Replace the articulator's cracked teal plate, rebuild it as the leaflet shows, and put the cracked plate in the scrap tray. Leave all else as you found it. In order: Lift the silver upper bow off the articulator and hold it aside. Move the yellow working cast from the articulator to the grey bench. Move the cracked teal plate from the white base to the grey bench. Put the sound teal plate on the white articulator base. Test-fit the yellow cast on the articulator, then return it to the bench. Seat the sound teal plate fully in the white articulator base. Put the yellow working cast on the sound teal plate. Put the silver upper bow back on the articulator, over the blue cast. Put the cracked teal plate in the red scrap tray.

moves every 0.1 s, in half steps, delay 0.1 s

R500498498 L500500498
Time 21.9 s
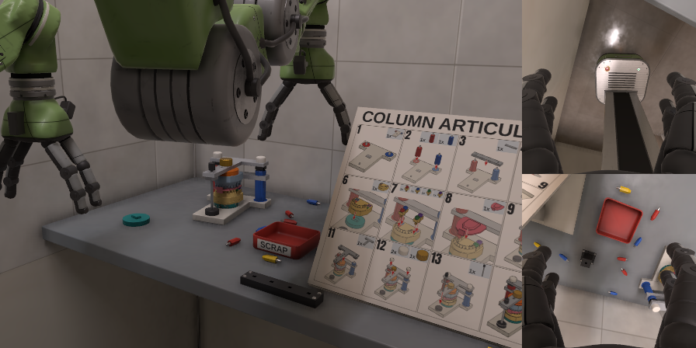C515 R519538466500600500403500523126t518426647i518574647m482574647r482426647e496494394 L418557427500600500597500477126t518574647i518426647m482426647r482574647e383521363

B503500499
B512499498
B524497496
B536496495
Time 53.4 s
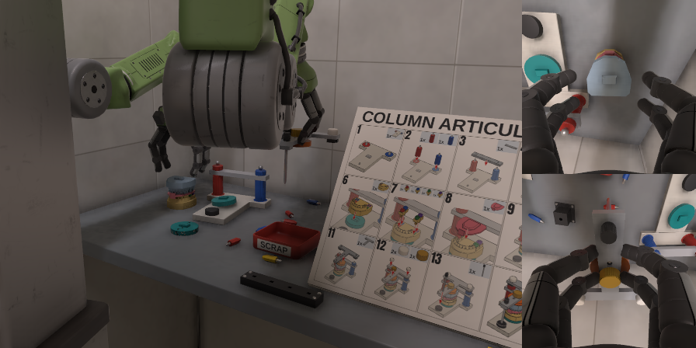C515 R517543493510597524408500539022t518482646i518520646m482519646r482482646e498514409 L454568522500600500407500538073t518545647i518455646m482455646r482545646e422518453

L499548496
L499556496
L499560496
L498556499
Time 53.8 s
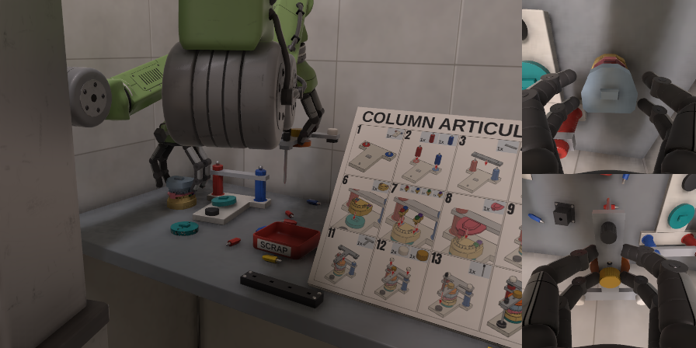C515 R517543493510597524408500539022t518482646i518520646m482519646r482482646e498514409 L454579522500600500407500538073t518545647i518455646m482455646r482545646e421521452

L498544499
L498528499
L499512496
L499502496
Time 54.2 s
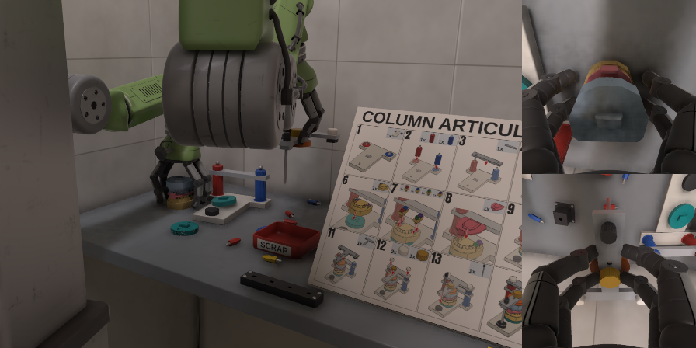C515 R517543493510597524408500539022t518482646i518520646m482519646r482482646e498514409 L454587523500600500407500538073t518545647i518455646m482455646r482545646e421524452

hold
hold
Lt500494500i500506500m500506500r500494500
Lt500489500i500512500m500512500r500488500
Lt500488500i500512500m500512500r500488500
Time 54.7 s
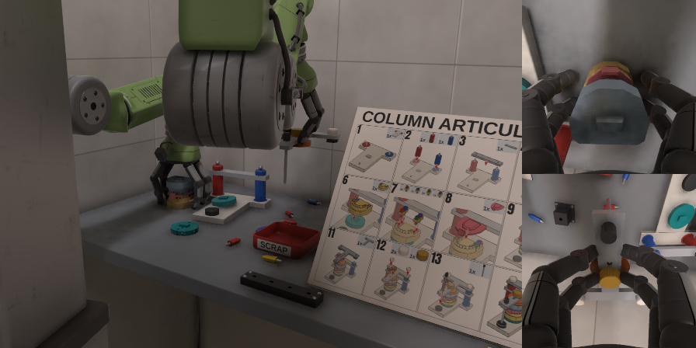C515 R517543493510597524408500539022t518482646i518520646m482519646r482482646e498514409 L454587522500600500407500538068t518542647i518458646m482458646r482542646e421524452

Lt500488500i500512500m500512500r500488500
Lt500488500i500512500m500499500r500501500
Lt500499500i500501500m500502500r500498500
Lt500494498i500509498m500512498r500489498
Lt500488496i500518495m500523495r500478496
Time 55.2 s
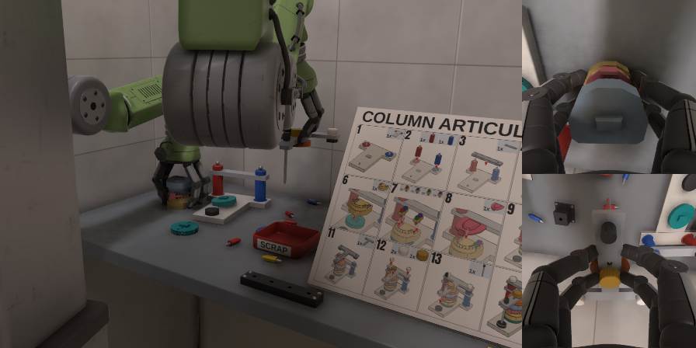C515 R517543493510597524408500539022t518482646i518520646m482519646r482482646e498514409 L454587522500600500407500538048t518532647i518468647m482463647r482537646e421524452

Lt500483495i500524493m500527493r500474494
hold
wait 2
L500492498
L500482498
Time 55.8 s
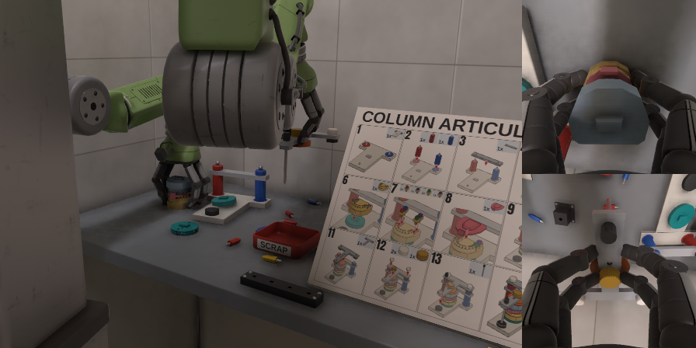C515 R517543493510597524408500539022t518482646i518520646m482519646r482482646e498514409 L454587522500600500407500538045t519530646i518469646m482464646r482536646e421524452

L501468498
L505454495
L522450489
L549456480
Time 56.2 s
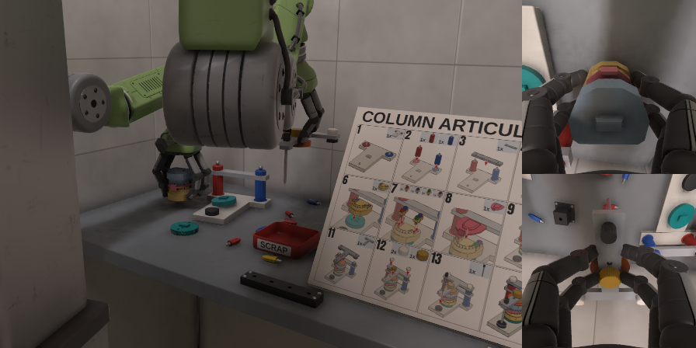C515 R517543493510597524408500539022t518482646i518520646m482519646r482482646e498514409 L455581522501600500407500538045t519530646i518469646m482464646r482536646e421523452

L571470471500502502500
L583484468
L583492468500502500500
L577494470
